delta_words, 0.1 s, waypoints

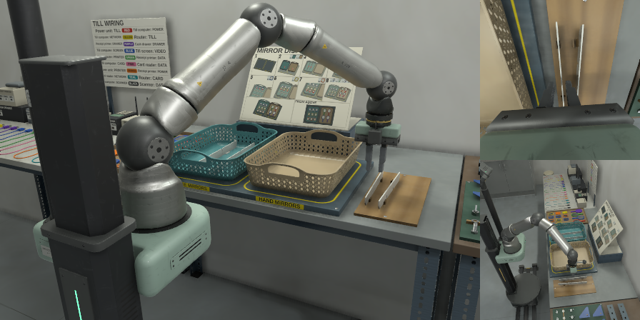R 358 417 1091, -1 100 0, 88 0 -48, 22. Base. Camera 479, -1 33 94, 100 4 0

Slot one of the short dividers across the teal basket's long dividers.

R right 2 down 22 near 2 tipaway 0
